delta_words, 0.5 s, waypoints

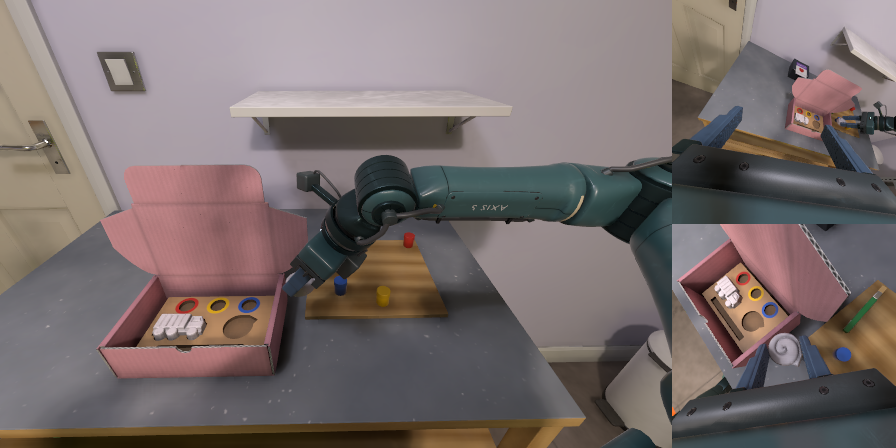R -54 302 343, -51 82 26, 45 0 89, 44. L -456 78 76, 10 53 84, 97 -24 3, 110. Base. Head -21 31. Camera 417, 0 51 86, 100 0 0

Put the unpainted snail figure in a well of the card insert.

R left 100 down 30 near 25 tipaway 1 ccw 24 tipleft 4 close 5 L right 0 tipaway 0 B500500500 E500500
